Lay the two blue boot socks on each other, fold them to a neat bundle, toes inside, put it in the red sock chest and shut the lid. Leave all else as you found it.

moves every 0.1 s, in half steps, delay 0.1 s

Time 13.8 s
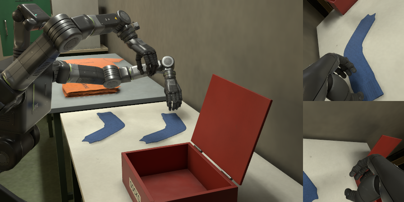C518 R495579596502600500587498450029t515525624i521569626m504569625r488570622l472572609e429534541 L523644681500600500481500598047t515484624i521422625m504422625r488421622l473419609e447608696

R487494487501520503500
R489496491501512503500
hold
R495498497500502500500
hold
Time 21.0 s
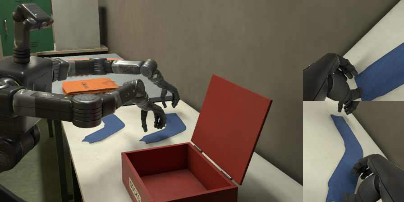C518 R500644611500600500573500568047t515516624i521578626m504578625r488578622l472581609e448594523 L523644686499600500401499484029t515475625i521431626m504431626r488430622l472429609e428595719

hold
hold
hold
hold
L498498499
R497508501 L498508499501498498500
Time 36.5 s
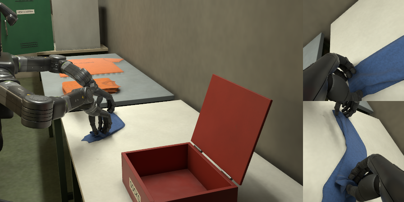C518 R440652620500600500551500586010t515534624i521559626m504559625r487559622l472561610e408594524 L440654691500600500410500456038t515479624i520424623m504428625r487431622l472429609e367600743

L497498501t500499501i501499502m500501501r500499500l500499500
Lt500503501i501503501m500502500l500499500
Li501503501
Li500504500m500501500
Lt500495499i500501500r500504500l500503500
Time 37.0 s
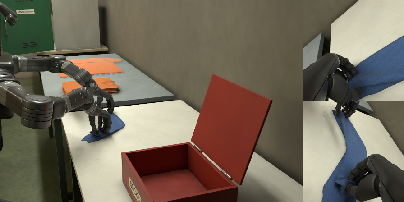C518 R440652620500600500551500586008t515535624i521558625m504559625r487559622l472561610e408594524 L440654691500600500410500456031t515475624i521429626m504431625r487430622l472429609e367600743

Lt499500500i500502500r500501500l501500500
Lt500501500i500502500l500499500
R497494501 L497494501i500503500
R497490501 L497486501
R497484501 L497470501
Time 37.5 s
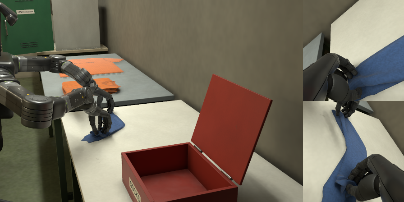C518 R440652620500600500551500586008t515535624i521558625m504559625r487559622l472561610e408594524 L440654691500600500410500456029t515475624i521431625m504431625r487431622l472429609e367600743

R497480501 L496456502500502500500
R495478497501498498500 L490444508498504499500i500499500
R491480492504498498500t500498500i500502500m500502500r500502500l500503500 L480436516497506501500
R485484486507500497500t500492500i500508500m500507500r500508500l501508500 L468430524496510499500e464462536
R484488480507500497500t500487500i500513500m500513500r500510500l500512500 L458426532493514500500
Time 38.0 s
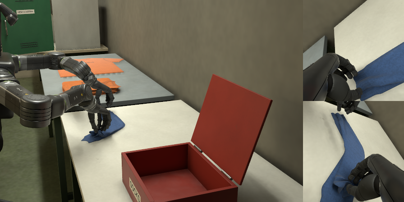C518 R440648619501600502551498586010t515534624i521559625m504560625r487560622l472562610e405593521 L437642693500600499409499458029t515475624i521431625m504431625r487431622l472428609e363593747

R482492476507500497500t500483500i500517500m500516500r500515500l500515500 L455426535493516500500
R482494476508500495500t500487500m500512500r500512500l500512500 L455434535493516500500
R484496477508500495500i500507500m500507500r500509500l500508499 L465448528494514501500
R484496480505500496500 L476464518496510499500
R488496485504500498500 L487482508
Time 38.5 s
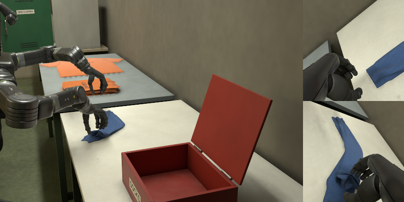C518 R436647614505600508551491586047t515516625i521578625m504578625r487578622l472580609e396591515 L428627700500600494405498470030t515475624i521431625m504431625r487431622l472428609e352588756

R490496489
R494498494503500499500
R497498498
hold
hold
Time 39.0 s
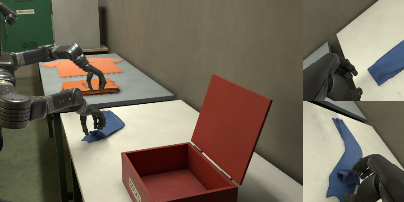C518 R435646612505599510550489586048t515515625i521578625m504578625r487579622l472581609e393590513 L427626701500600493404498471030t515475624i521431625m504431625r487431622l472428609e351587756

R495502504
R492512509498502499500
R488522511
R489524510
R491520506
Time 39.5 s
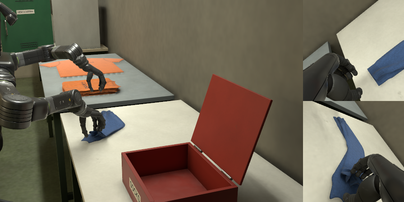C518 R433650613506599509551489585048t515515625i521578625m504578625r487579622l472581609e395591514 L427626701500600493404498471030t515475624i521431625m504431625r487431622l472428609e351587756

R495514504
R496508502
R499506502
R499506502
R499506502
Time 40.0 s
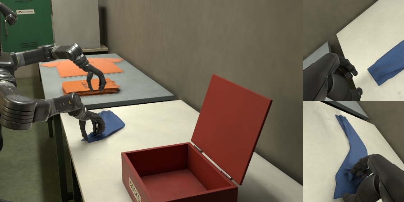C518 R433653614506599509551489585048t515515625i521578625m504578625r487579622l472581609e396592515 L427626701500600493404498471030t515475624i521431625m504431625r487431622l472428609e351587756

R497504501
R497504501
R499504502t500506500i500495500m500495500r500495500l500493500
R501504503504502498500
R501504506507502497500i500495500r500495500l500494500
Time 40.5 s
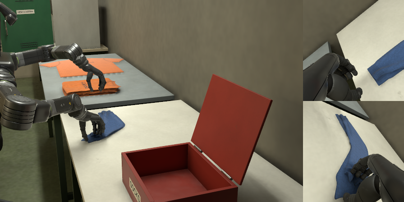C518 R433654614506599510551488585041t515518624i521575625m504575625r487575622l472576609e396592515 L427626701500600493404498471030t515475624i521431625m504431625r487431622l472428609e351587756

R501504506507500497500t500505500i500495500m500496500r500494500l500494500
R501504506505500496500i500495500m500496500r500494500l500494500
R501504506508500495500t501505500i500495500m500496500r500494500l500495500
R501504506508500495500t501505500i500494500m500496500r500494500l500495500 L499498502
R504504505508500495500t501505500i500494500m500496501r500494500l500495500
